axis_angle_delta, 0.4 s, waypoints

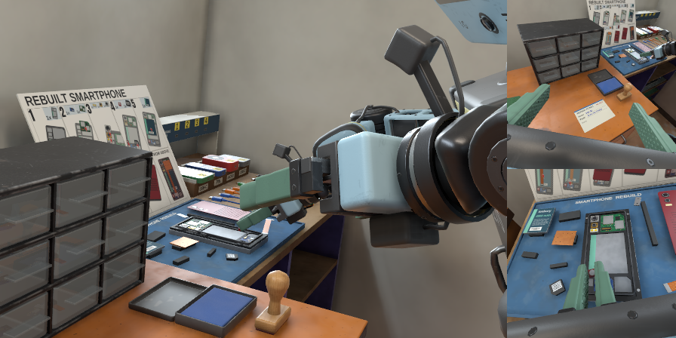R 536 -164 59, 78 0 -63, -1 -100 -1, 10. L 371 445 289, 64 -64 -42, -74 -66 -13, 110. Base. Camera 340 923 419, 17 -96 -22, -97 -20 10

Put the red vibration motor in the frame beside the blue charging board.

right position: -0.5 1.1 -0.8; rotation: -0.03 -0.02 -1.00 10.8; gripper: 0.8
left position: 0.0 0.0 0.0
base: 0.0 0.0 0.0
